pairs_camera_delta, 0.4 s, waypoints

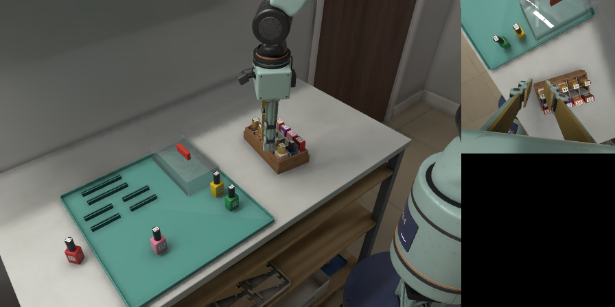R 105 -44 1131, 3 76 65, -6 -65 76, 36. Base. Camera 827, -2 -77 -64

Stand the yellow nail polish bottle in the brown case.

position x=-88 y=+37 z=-38 rotation rx=-0.1 ry=+22.7 rz=+19.9 | base forward=+0 left=+0 turn_left=+0.0
